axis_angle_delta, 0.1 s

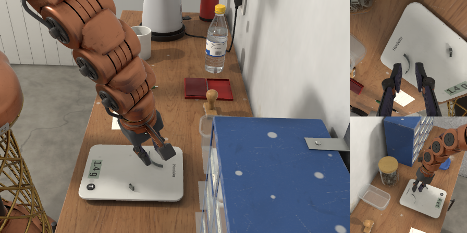R 518 299 75, -8 33 -94, -16 -94 -31, 24. Camera 975 -112 628, -56 58 -59, 70 71 3

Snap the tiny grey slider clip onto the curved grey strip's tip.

position: -0.1 0.6 -0.2; rotation: -0.54 -0.21 0.82 9.2
